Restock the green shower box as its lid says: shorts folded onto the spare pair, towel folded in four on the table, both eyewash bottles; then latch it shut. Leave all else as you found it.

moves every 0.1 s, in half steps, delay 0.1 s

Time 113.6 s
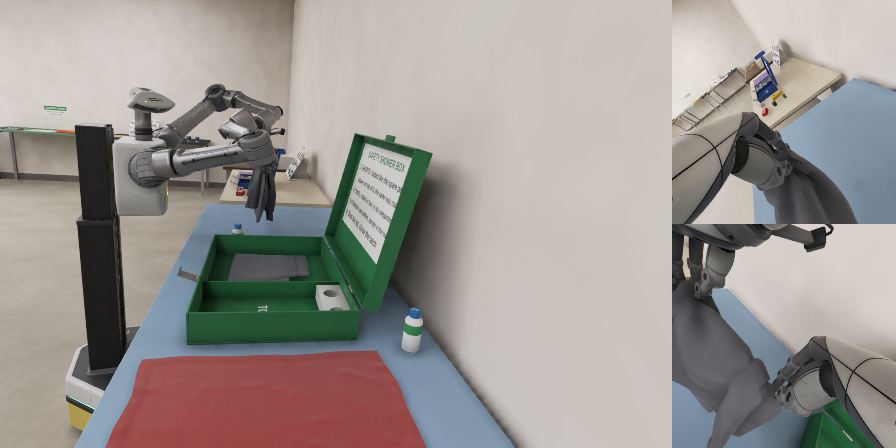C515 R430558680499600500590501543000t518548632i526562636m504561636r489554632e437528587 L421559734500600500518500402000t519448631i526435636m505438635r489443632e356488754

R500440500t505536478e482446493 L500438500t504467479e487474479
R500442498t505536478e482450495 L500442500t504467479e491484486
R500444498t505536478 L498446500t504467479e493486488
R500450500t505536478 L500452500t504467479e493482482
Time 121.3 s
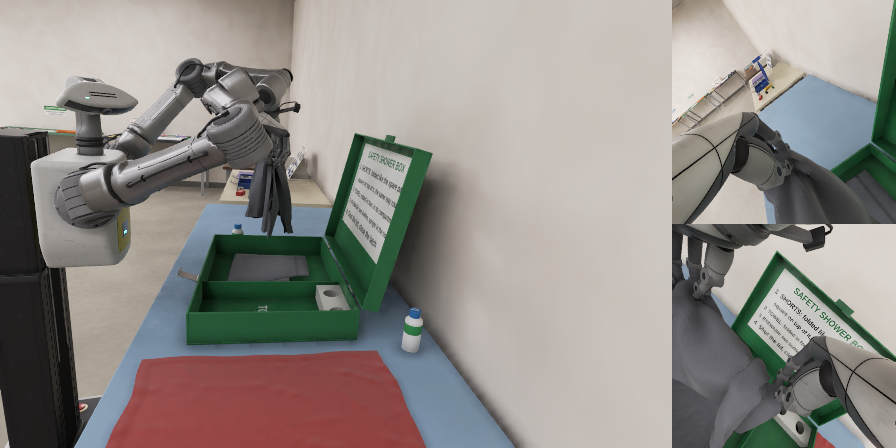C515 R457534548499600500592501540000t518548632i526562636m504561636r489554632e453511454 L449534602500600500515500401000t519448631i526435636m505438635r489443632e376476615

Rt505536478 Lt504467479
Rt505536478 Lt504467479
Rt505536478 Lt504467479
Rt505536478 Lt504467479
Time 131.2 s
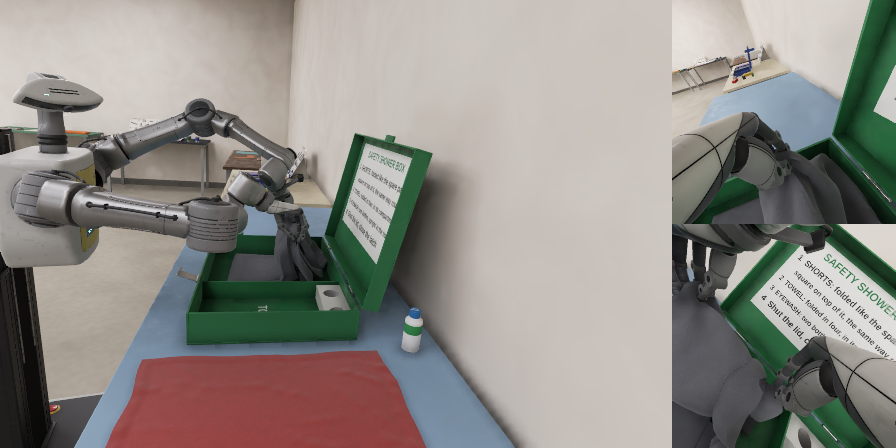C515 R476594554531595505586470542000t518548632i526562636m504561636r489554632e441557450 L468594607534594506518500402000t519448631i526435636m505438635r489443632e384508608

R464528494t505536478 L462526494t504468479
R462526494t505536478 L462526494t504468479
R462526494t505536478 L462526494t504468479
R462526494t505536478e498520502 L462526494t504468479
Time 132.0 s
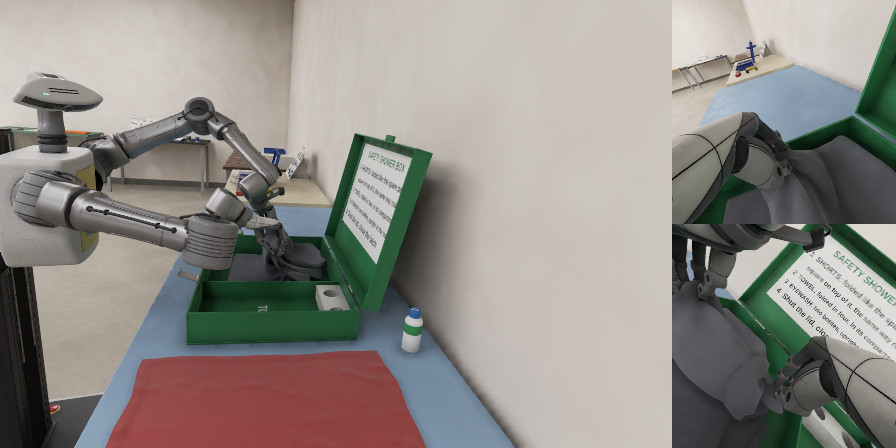C515 R461606551531595505586470542000t518548632i526562636m504561636r489554632e440566449 L453606605534594506518500402000t519448631i526435636m505438635r489443632e383507611

R464520494t505536478e498518504 L464520494t504468479
R464518494t505536478e498518504 L464518494t504468479
R464518494t505536478e498518504 L464518494t504468479
R464518494t505536478e498518502 L464516494t504468479
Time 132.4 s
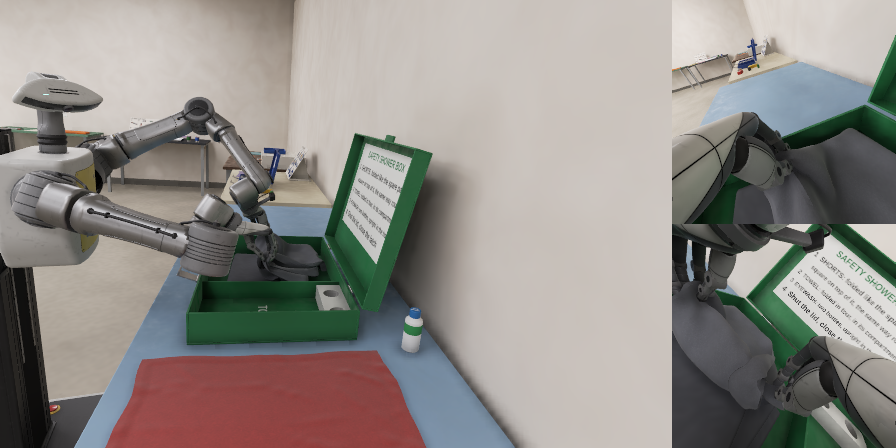C515 R453611550531595505586470542000t518548632i526562636m504561636r489554632e439570450 L445611603534594506518500402000t519448631i526435636m505438635r489443632e382507612

R464516494t505536478e496520508 L464516494t504468479
R464516494t505536478e496520508 L464516494t504468479
R463516492t505536478e496520506 L462516494t504468479
R462516494t505536478e498516506 L462514494t504468479
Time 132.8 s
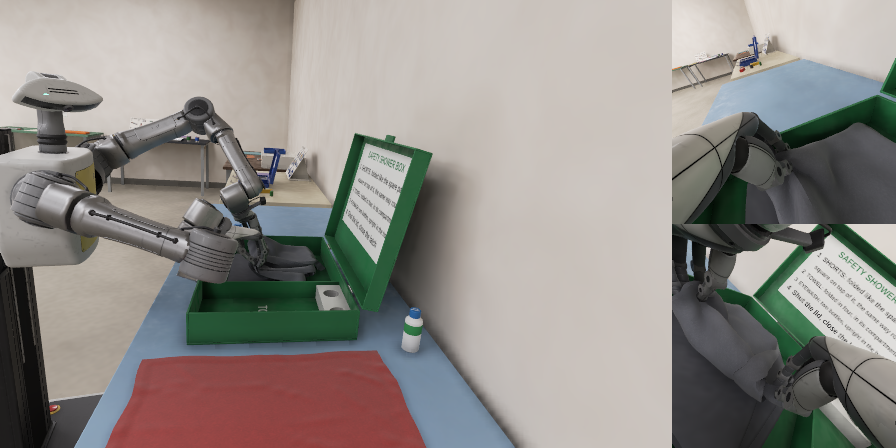C515 R446615548531595505586470542000t518548632i526562636m504561636r489554632e439574451 L438615602534594506518500402000t519448631i526435636m505438635r489443632e382507612

R462514494t505536478 L462514494t504468479
R462514494t505536478 L462514494t504468479
R461512492t505536478 L461514492t504468479
R461512492t505536478 L461512492t504468479
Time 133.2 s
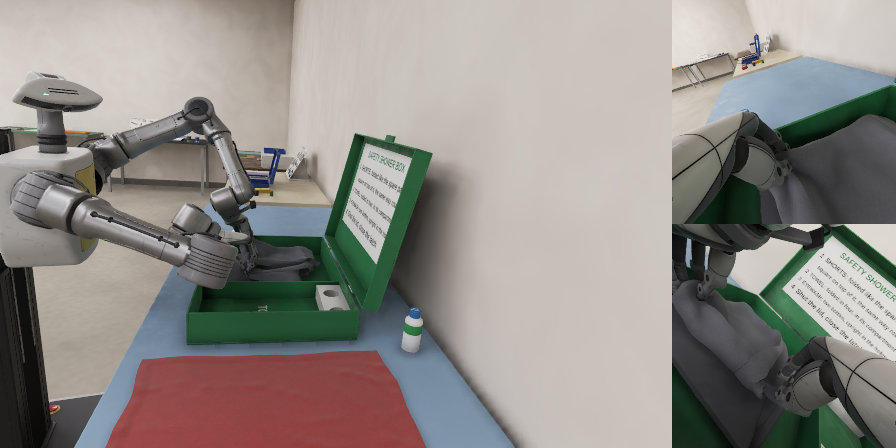C515 R438618547531595505586470542000t518548632i526562636m504561636r489554632e438578453 L430618601534594506518500402000t519448631i526435636m505438635r489443632e382507612

R462510494t505536478 L461510492t504468479
R474506496t505536478 L474506496t504468479
R488502499t505536478 Lt504468480
Rt505536478 Lt504468480
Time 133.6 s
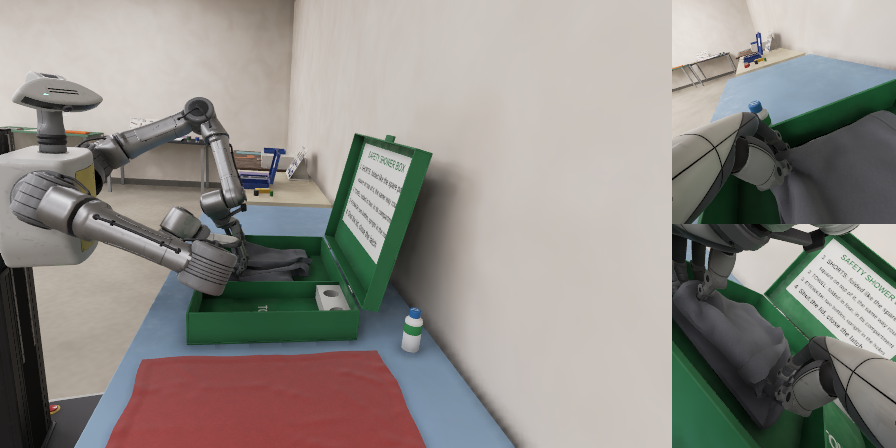C515 R431621545531595505586470542000t518548632i526562636m504561636r489554632e437583455 L423621599534594506518500402000t519448631i526435636m505438635r489443632e382507612

Rt505536478 L498498500t504468479
Rt505536478 Lt504468479
Rt505536478 Lt504468479
Rt505536478 Lt504468479
R496504498t505536478 L496504500t504468479
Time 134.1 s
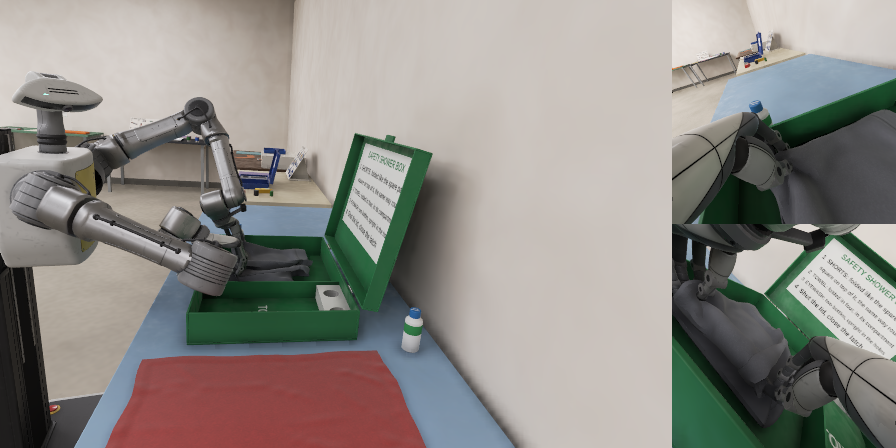C515 R431621546530595505586470542000t518548632i526562636m504561636r489554632e437583455 L423621599534594506518500402000t519448631i526435636m505438635r489443632e382507612

R494512498t505536478e498506498 L494510500t504468479
R494516498t505536478e498506498 L492512500t504468479
R496512498t505536478e498504498 L494510500t504468480
R496506498t503529484i495476489m502487494r500501500e498504498 Lt503474485i495525489m501511495
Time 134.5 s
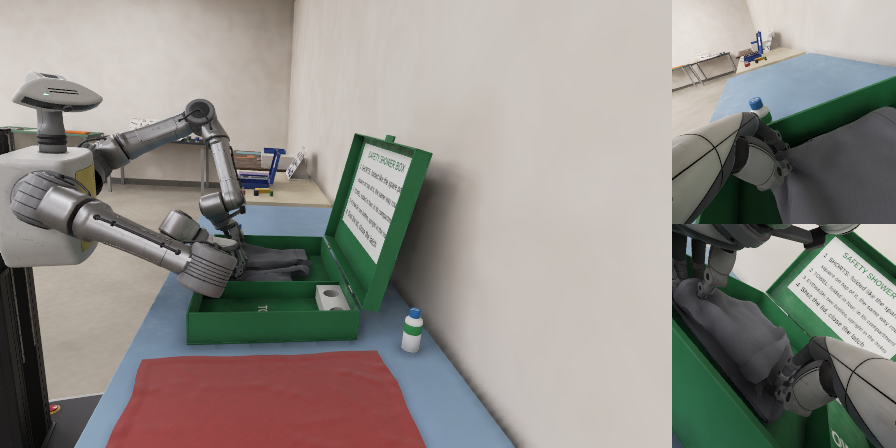C515 R431623545530595505586470542000t518549632i526562636m504561636r489554632e437584455 L422623599534594506518500402000t519448631i526435636m505438635r489443632e383508612

Rt501512495i497487495m502493497r500504500e500502498 L496500500t500492497i497515495m501506498r500497500
Rt498494502i499498499m502500499r500509500 Lt498510503i497504499m501501500r500494500e502498494
R498500498500500500500t498490502i499500499m500501499 L498500498t497514503i496500499m500500499r500494500
Rt498490502m500502499 Lt497515503i497501499m500500499
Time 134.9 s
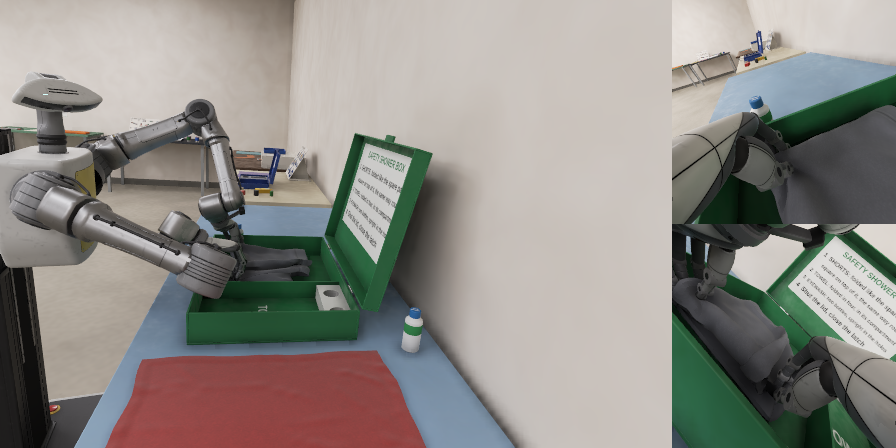C515 R430624545530595505586470542001t518545633i525562636m506561636r489560631e437584455 L422623599534594506518500402000t518453632i526436636m507437636r489439632e383508611

Rt499492501 Lt498512502i498501499
Rt500498500 Lt498509502i499500500
Ri500502500m500501500r500502500 Lt499508501i500499500m500499500r500498500
Rt500501500m500502500 Li501498500m500498500
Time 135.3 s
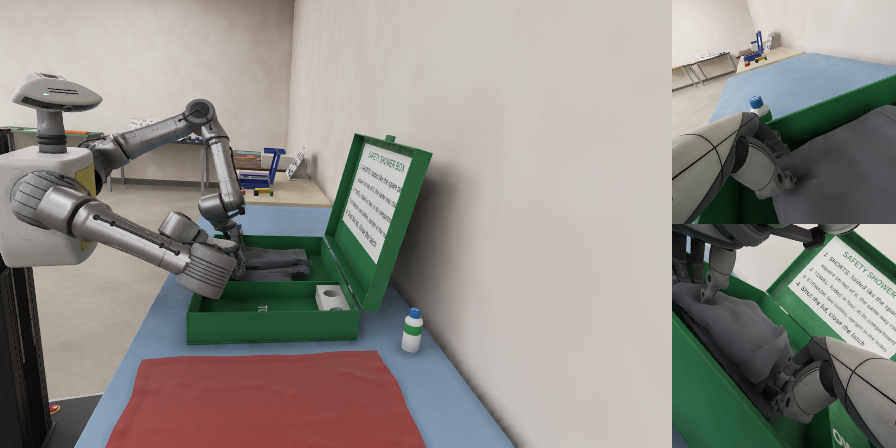C515 R430624545530595505586470542010t516536634i525562635m506563635r489563632e437584455 L422624599534594506518500402011t516465635i524437635m507437635r489436632e383508610

Rt500499500i500502500r500502500
Rt500497500i500503500m500503500r500503500 L500500496t499506500i500496500m500497500r500497500
Rt500499500i500501500m500501500r500501500 Lt499505500i500498500r500498500
Rt499497500i500504500m500503500r500504500 L498498496t499507500i500496500m500496500r500496500
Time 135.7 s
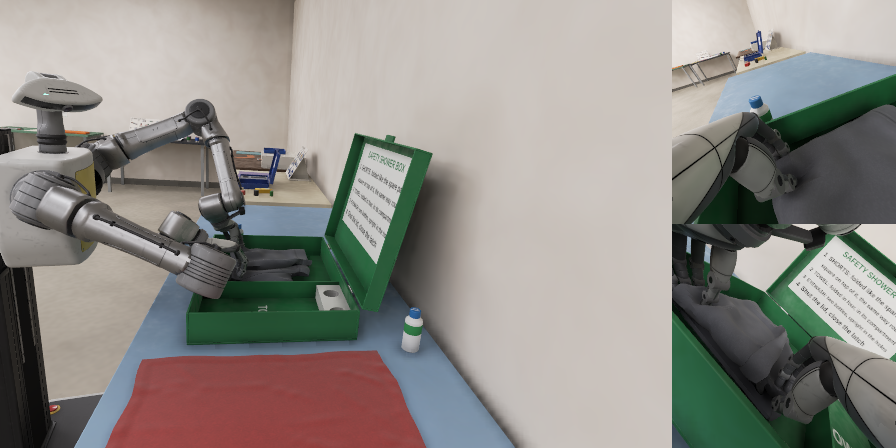C515 R430624545530595505586470542014t516535634i525565635m506566635r489566632e437584455 L422624599534594506518500402018t516468634i525434635m507434635r489433632e384508610

R498498498t500499500i500501500m500501500r500502500 L498498496
Rt499495500i500505500m500505500r500505500 Lt499508500i500495500m500496500r500496500
Rt500499500i500501500m500501500r500501500 L500500496t499505500i500497500
Rt499496500i500504500m500504500r500503500 Lt499507500i500496500m500496500r500496500
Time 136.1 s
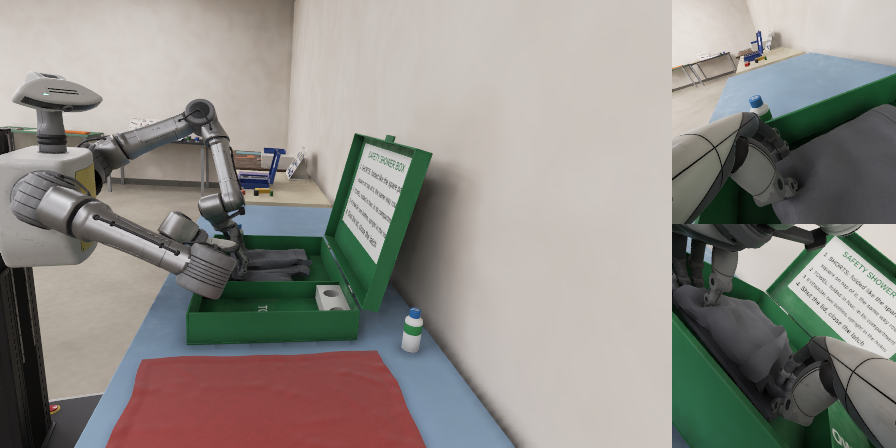C515 R430624545530595505586470542021t516532634i525569635m506569635r489570632e437584454 L422624598534594506518500402027t515473634i525430635m507430635r489429632e384508610

R500500498t500499500i500501500m500501500r500501500 L498500496
R500496496t499496500i500504500m500504500r500504500 L498496498t499506500i500497500m500496500r500496500
R498490494t500499500i500501500m500501500r500501500 L498490498t499505500i500497500m500497500
R498484492t499497500i500503500m500503500r500503500 L496484496i500497500m500497500r500497500
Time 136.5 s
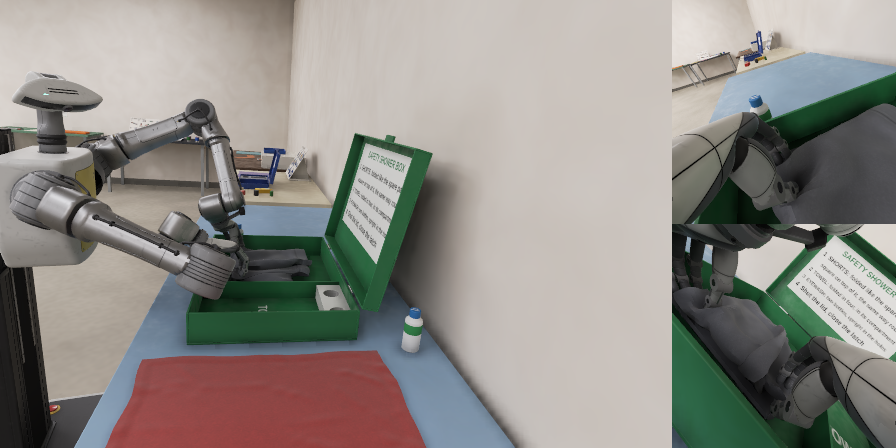C515 R431624544530595505586470542026t515529634i525572635m506572635r489573632e436584454 L422623598534594506518500402035t514477634i525426635m507426635r489425632e384508609

R500478492t500499500i500501500m500501500r500501500 L496480496t499504500i500497500m500497500r500497500
R499472490t500497500i500503500m500503500r500503500 L498476498
R499470488t500499500i500501500m500501500r500501500 L498472498i500498500m500498500r500498500
R499468488t500497500i500502500m500502500r500502500e505476490 L498468498t500498500
